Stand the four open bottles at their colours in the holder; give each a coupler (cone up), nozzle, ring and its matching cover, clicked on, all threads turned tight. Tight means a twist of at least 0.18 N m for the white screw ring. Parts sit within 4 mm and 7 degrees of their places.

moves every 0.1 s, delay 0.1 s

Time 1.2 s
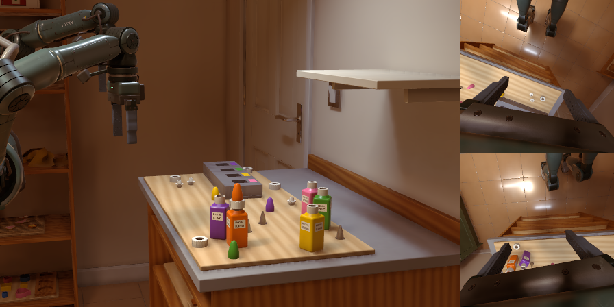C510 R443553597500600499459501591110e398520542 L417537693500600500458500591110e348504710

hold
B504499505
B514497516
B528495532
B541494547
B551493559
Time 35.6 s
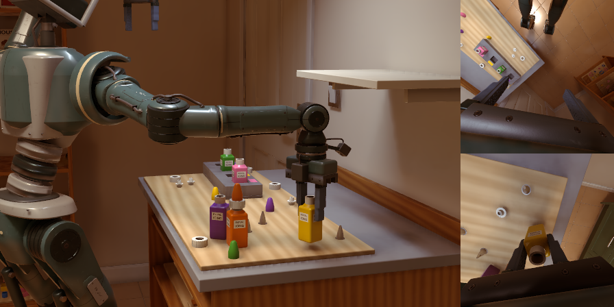C510 R546593576501600500563499422039e472539567 L434492748500600500423500564110e364459735

R485485551500488500500e500501500
R485486552501488501500e505500503
R485487553501488501500e508499505
R485488552501488501500e511497507
R485488553501488500500e514495509
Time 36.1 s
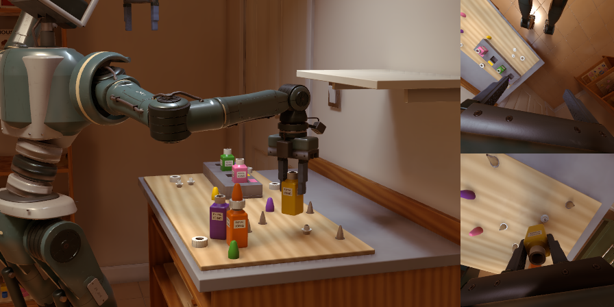C510 R538585603500600500578500438039e472539567 L434492748500600500423500564110e364459735

R485488552500488500500e516494511
R485488552500488500500
R485488552501488500500
R484488552501488501500
R485488552500488501500
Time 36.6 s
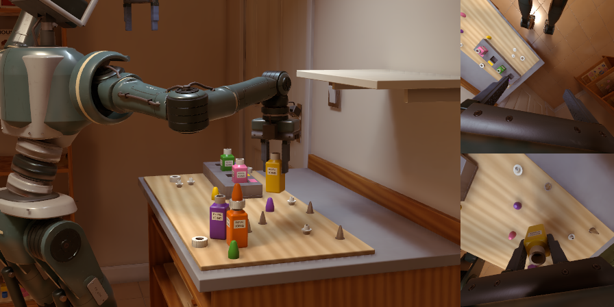C510 R530579631501600500590500457039e481535573 L434492748500600500423500564110e363459735

R485488552500488500500
R485488552501488500500
R485488551501489500500
R484488551500488500500
R484488551500488501500
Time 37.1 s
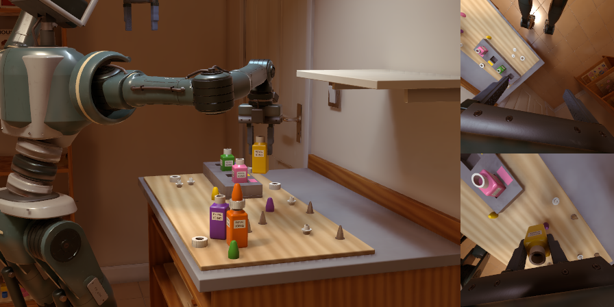C510 R523572658500600500597500477039e494526587 L434492748500600500423500564110e363459735

R485488552501488501500
R485489552501488500500e516481542
R484491552500488500500
R485493552500488500500
R484499551501488500500
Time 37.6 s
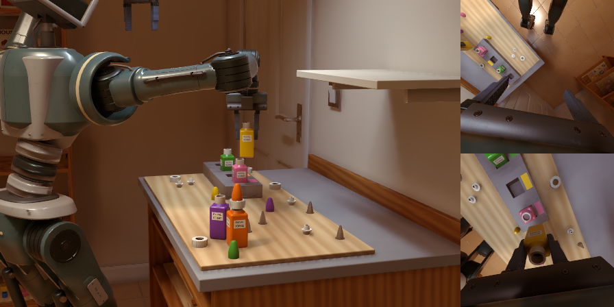C510 R515567686500600499600500499039e504517610 L434492748500600500423500564110e364459735

R485507550501489500500
R486516547500489500500
R488529541500490500500
R491538531501493500500e501510529
R495536517501496500500e500509518
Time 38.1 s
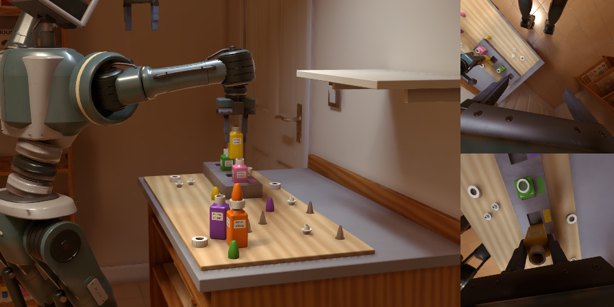C510 R508575710500600499598500519039e507516634 L434492749500600500423500564110e364459735

R498528507
R500516501
hold
hold
R500499500
hold
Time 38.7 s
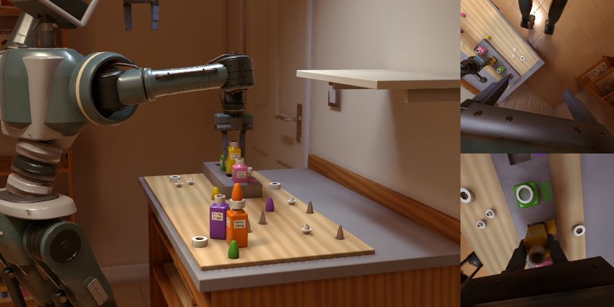C510 R507585714500600500598500521039e507519640 L434492748500600500423500564110e364459735

hold
R500501500
R500503501
R499504501
R499505500
R500505500
R501505500
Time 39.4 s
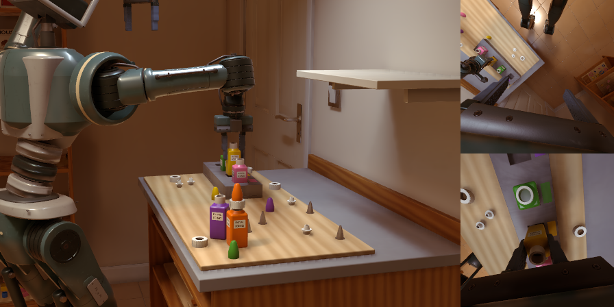C510 R507587714500600500598500521039e507520640 L434492749500600500423500564110e364459735

R500505500
R500506500
R500506500
R500505500
R499505500
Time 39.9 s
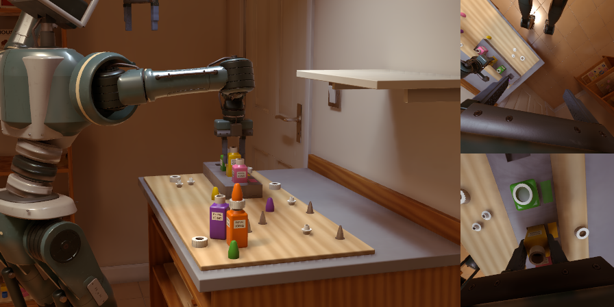C510 R507590714500600500598500521039e507521641 L434492748500600500423500564110e364459735

R500505500
R500505500
R500505500
R500506500
R500505500
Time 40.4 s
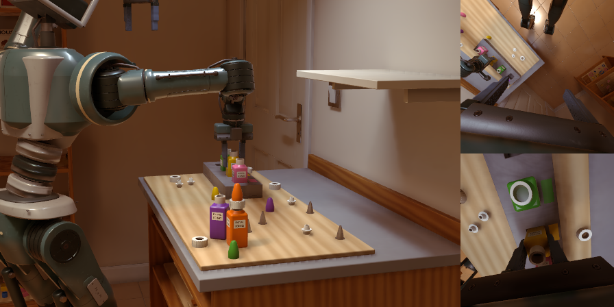C510 R507593714500600500598500521039e508522641 L434492748500600500423500564110e364459735

R500504500
hold
hold
hold
R500500500500500500513
hold
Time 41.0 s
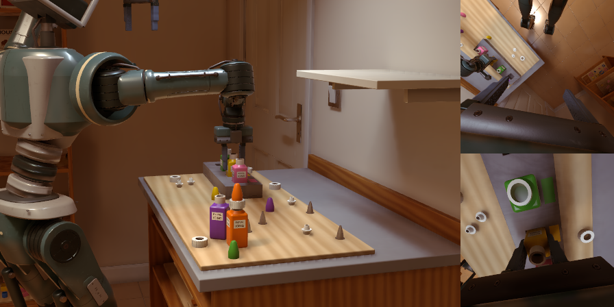C510 R507595714500600500598500521039e508523641 L434492748500600500423500564110e364459735

hold
hold
hold
hold
R500487500
R500473498500501500510
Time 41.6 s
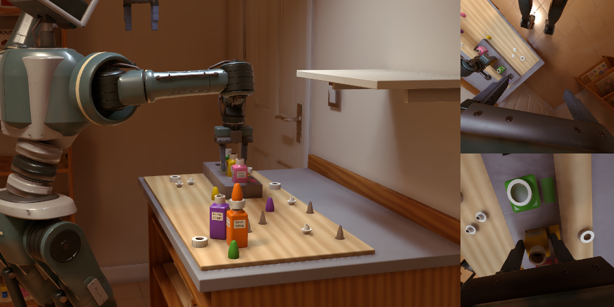C510 R507595714500600500598500521052e508523641 L434492748500600500423500564110e364459735

R499466491500505500500
R498468481500510500500
R498479471500514500500
R498492464500517500500
R498500462500518500500e498498463
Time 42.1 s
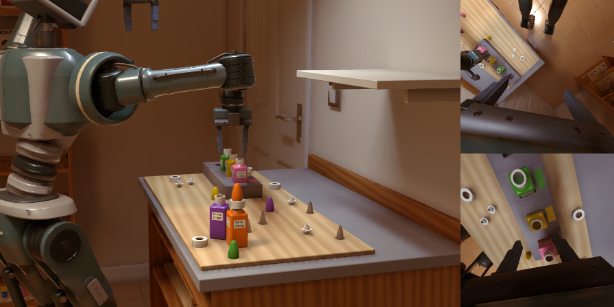C510 R506581705500600500600500505062e508518632 L434492748500600500423500564110e364459735

R498500462500518500500e496499463
R497499462500518501500e494503463
R497500462499518501500e493507462
R498500461499519500500
R498500462500519500500
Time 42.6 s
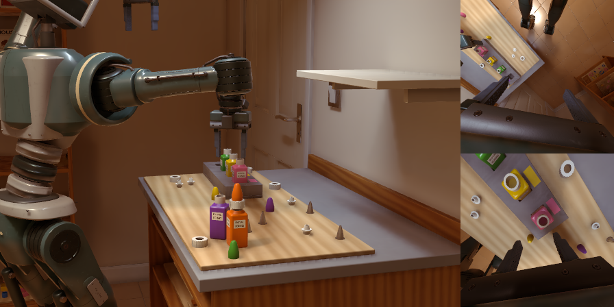C510 R505581686500600501597500475062e505519612 L434492749500600500423500564110e364459735

R497500462500518500500
R498500462499518500500
R498500462499518500500
R498500462500518500500
R498499462500518500500
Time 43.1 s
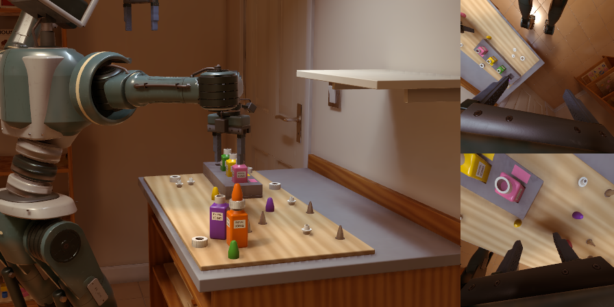C510 R503581664500600500581500441062e497526591 L434492749500600500423500564110e364459735

R498499461499519500500
R497500462499519500500
R497500462500518500500
R498500461500518500500e467517474
R498500461499518500500e466518476
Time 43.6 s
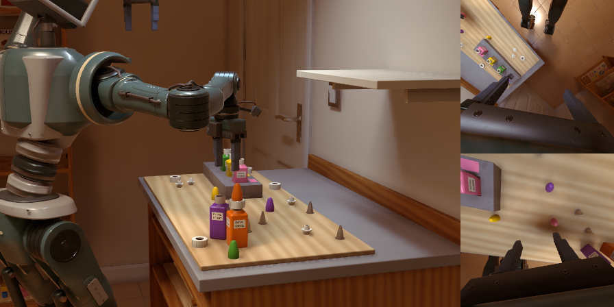C510 R501581643501600501556500417062e482534573 L434492748500600500423500564110e364459735

R497500462499518501500e466515479
R497500463500518500500e463504478
R497500462500518500500e462494479
R497500462499518500500e463492482
R498500462499519500500e464489485
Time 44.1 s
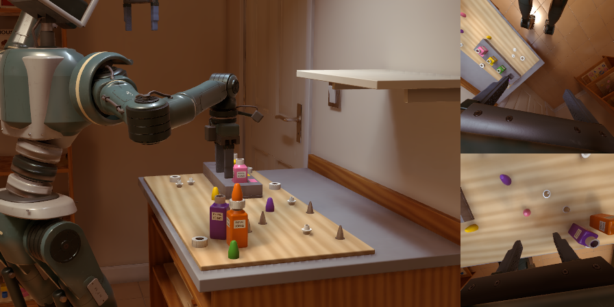C510 R499581623500600500525500403062e462538561 L434492748500600500423500564110e364459735

R498500462500518500500e465491489
R498499461500518500500
R498499462500518500500
R497500462499518500500
R497501464499517500500e472489496
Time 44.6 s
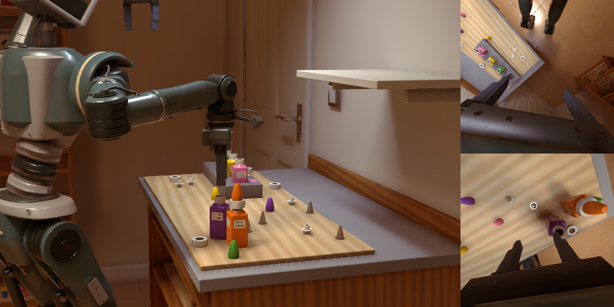C510 R498581603500600500491500400062e443536555 L434492748500600500423500564110e364459735

R498506473500513500500e478487497
R499510483500508500500e487495499
R500508492500504500500
hold
hold
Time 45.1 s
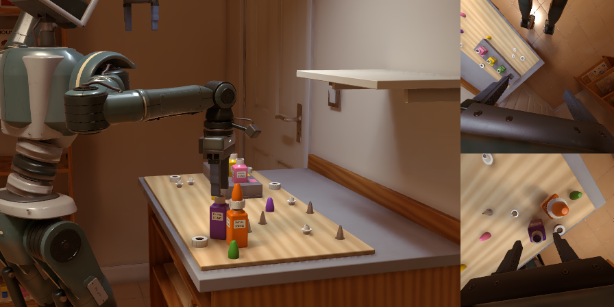C510 R497584593500600500474500403062e433533554 L434492748500600500423500564110e364459735

R500500500
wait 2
R500510501500502500500
R500520501500503500500
R500526500
R500526500e501507501
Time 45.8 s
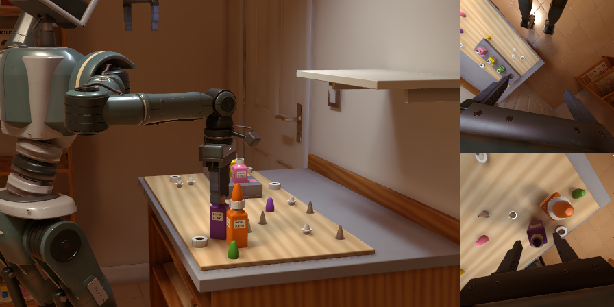C510 R497589593500600500472500404062e433533554 L434492748500600500423500564110e364459735

R500522500
R500516500500500499474
R500508500
R500503500
hold
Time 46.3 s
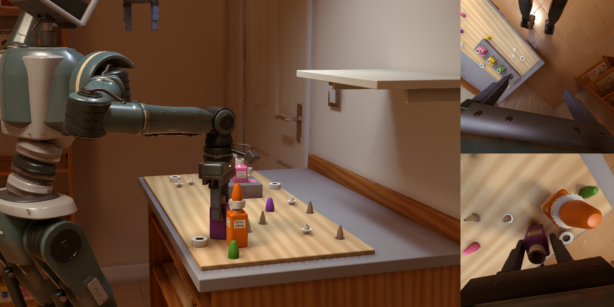C510 R497598593500600500471500404045e433535554 L434492748500600500423500564110e364459735

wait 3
R500500500500500500496
hold
hold
R500489507
R500479516500499501500
R500478533500497501500e522499501
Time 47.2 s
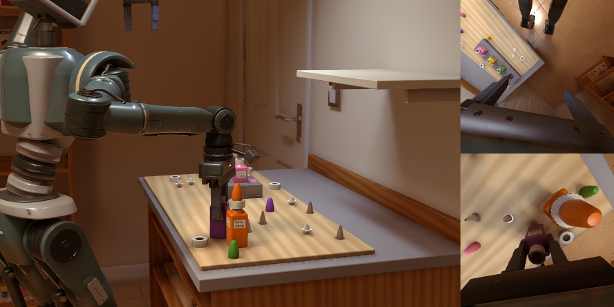C510 R497597594501600500471500404039e433535554 L434492748500600500423500564110e364459735

R500483547500496500500e534503504
R500486554500495500500
R500487555500495500500
R500488555501495500500
R499488554501495500500e553499522
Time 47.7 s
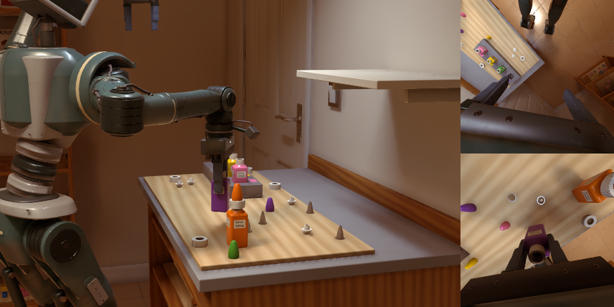C510 R497587617500600499479499402039e453534557 L434492748500600500423500564110e364459735

R499487555501495500500
R500487555501495500500
R500487555501496501500
R500487554500496501500
R499487554500495500500
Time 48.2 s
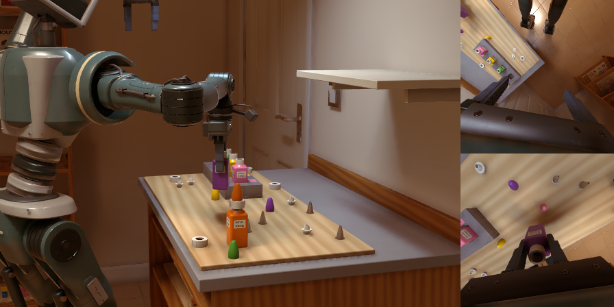C510 R498580646500600500487500401039e482530573 L434492748500600500423500564110e363459735

R499487554501495500500
R499487555501495500500
R500487555501495500500
R500487555501495500500e522488555
R499487555501495500500e517487554
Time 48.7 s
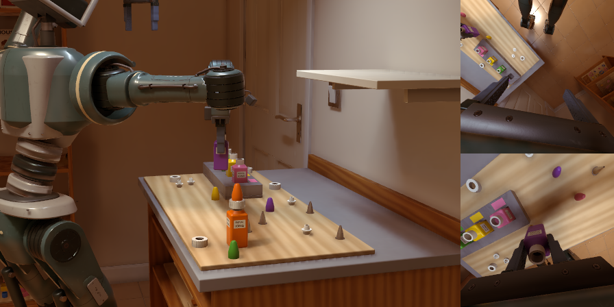C510 R498573675500600499496499400039e502525601 L434492748500600500423500564110e363459735

R499488554500495500500e512488554
R500489554500495500500e507488555
R500492555500495500500e503490555
R500494555501495499500e499493555
R500496555501494500500
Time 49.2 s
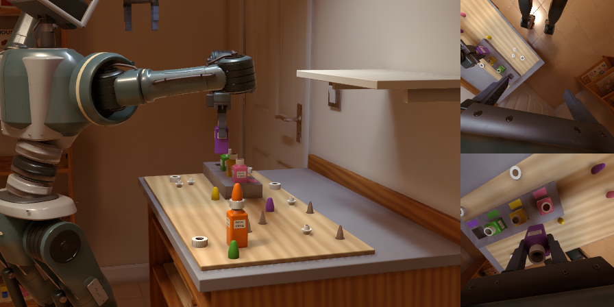C510 R498567704500600499505499400039e508518631 L434492748500600500423500564110e364459735

R500498556501494500500
R500500555501495500500
R500501555500495499500
R500508554500495499500
R500517550501496499500
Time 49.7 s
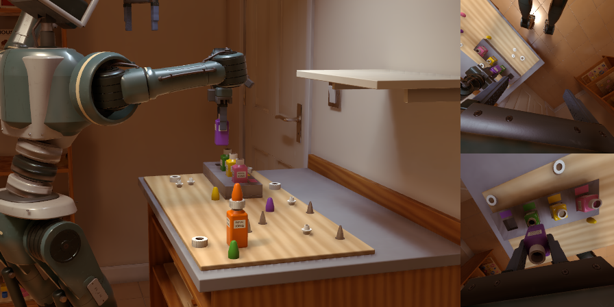C510 R499566734500600499515499401039e502517660 L434492748500600500423500564110e364459735

R501530542501496500500
R502538533501497500500
R502537520
R501529509500499499500
R502516502
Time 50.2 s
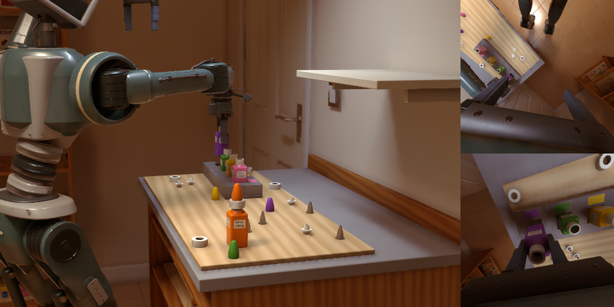C510 R499581754500600500521500402039e492525680 L434492749500600500423500564110e364459735

hold
hold
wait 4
R500501501
R500503501500501500500
R500505500
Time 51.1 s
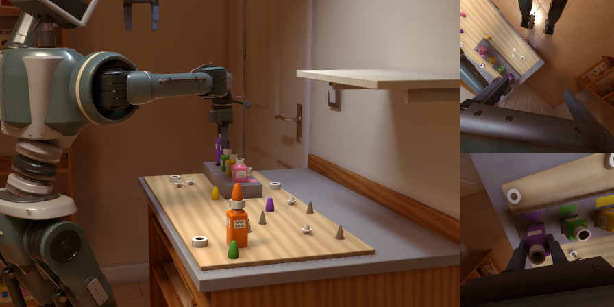C510 R499585755501600500521500402039e491527681 L434492748500600500423500564110e364459735

R500505500
R500505500
R500505500
R500506500
R500506500
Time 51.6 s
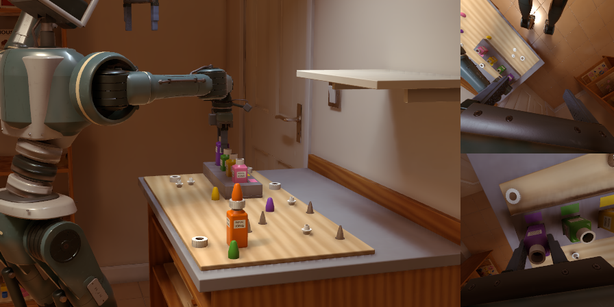C510 R499588755501600500520500402039e491529681 L434492748500600500423500564110e364459735

R500505500
R500505500
R500505500
R500505500
R500505500
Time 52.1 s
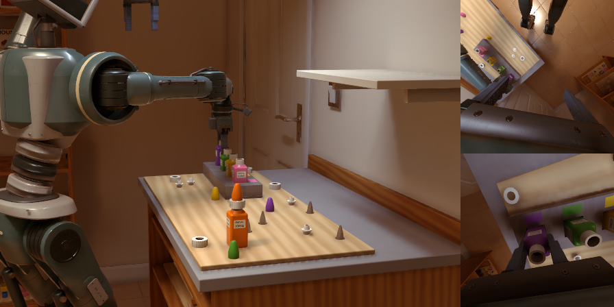C510 R499591755501600500520500402039e491531681 L434492748500600500423500564110e364459735

R500506499
R500506499
R500505500
hold
hold
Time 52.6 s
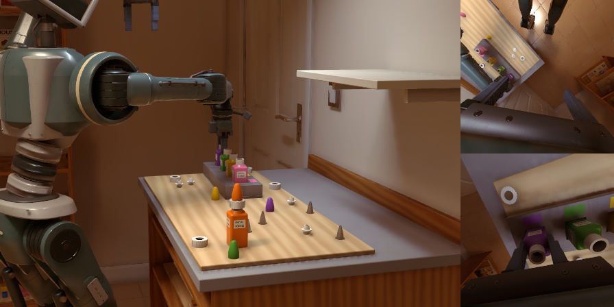C510 R499595755500600500520500402039e490532681 L434492748500600500423500564110e364459735

hold
R500500500500500500513
hold
hold
hold
hold
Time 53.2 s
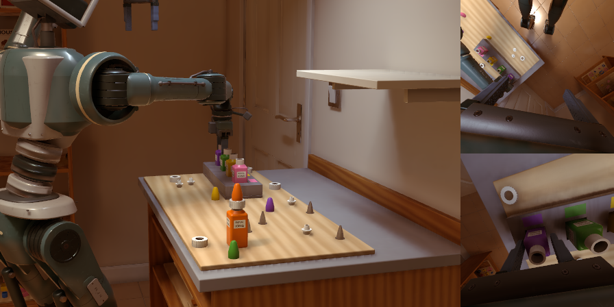C510 R499595755501600500520499402052e490532681 L434492748500600500423500564110e364459735

hold
R500487500
R500473499500500500488
R502462496501499500500
R506461489500496500500
R514473475500491500500
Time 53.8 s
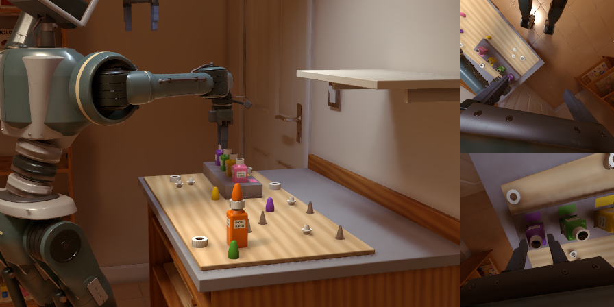C510 R500583754501600500522500402040e492527680 L434492749500600500423500564110e364459735

R521490461500486500500
R526500453500483500500
R526501453499483501500
R525502454499483501500
R525504454500483500500
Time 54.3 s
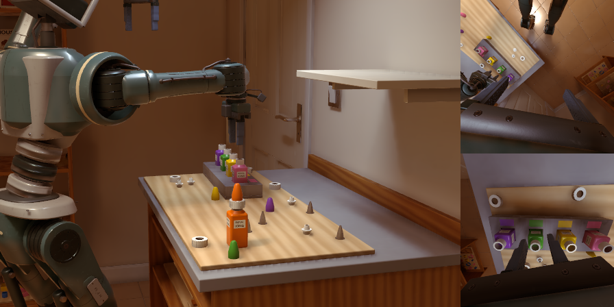C510 R511579732500600500547500412040e503524660 L434492748500600500423500564110e364459735

R524508454500484500500
R524510454499484500500
R525512454499483500500e505502459
R525513455500483500500
R524513456500484500500
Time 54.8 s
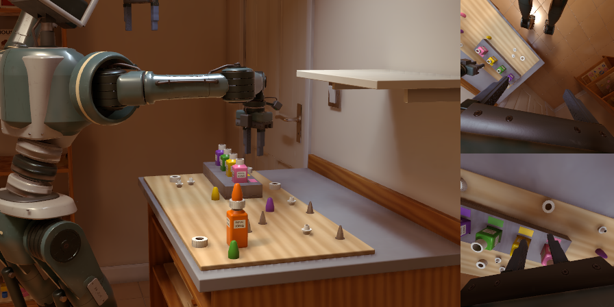C510 R524583707500600500572500430040e508526637 L434492748500600500423500564110e364459735

R524515455499484499500
R524515455499484499500
R524514455500484500500
R525514455500484500500
R525515455500484500500
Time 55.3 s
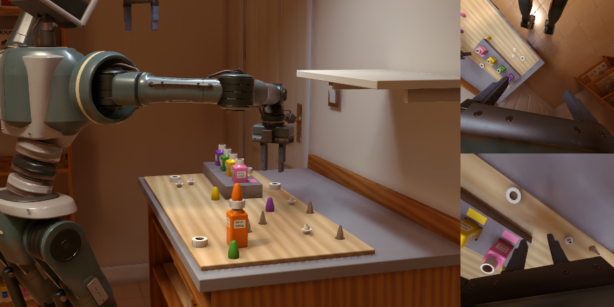C510 R536591683500600500589500454040e507529617 L434492748500600500423500564110e363459735

R524515455499483500500
R522516459499485500500
R515519473500490500500
R506520488500495500500
R501513497
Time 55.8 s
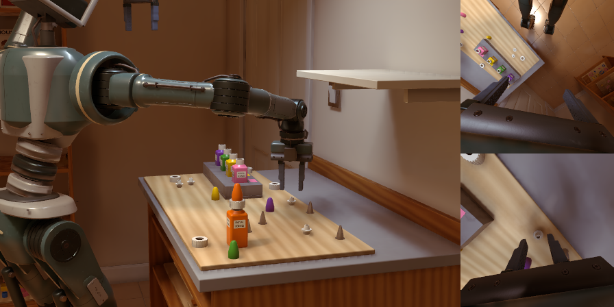C510 R546600664500600500597500477040e503531605 L434492748500600500423500564110e363459735

hold
hold
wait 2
R500506501
R500511501
R500512500
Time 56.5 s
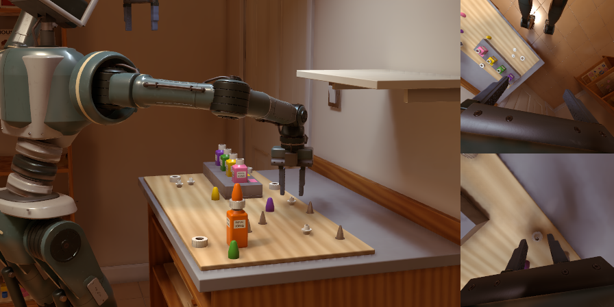C510 R546603664500600500597500478040e503532605 L434492748500600500423500564110e363459735

R500510500500500500479
R500506500
R500503501
hold
R500500500
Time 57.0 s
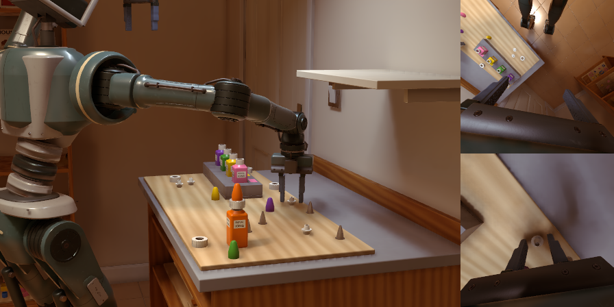C510 R546608664500600500597500478040e504533606 L434492748500600500423500564110e363459735

hold
hold
hold
hold
R498489504500500500495
R494478511
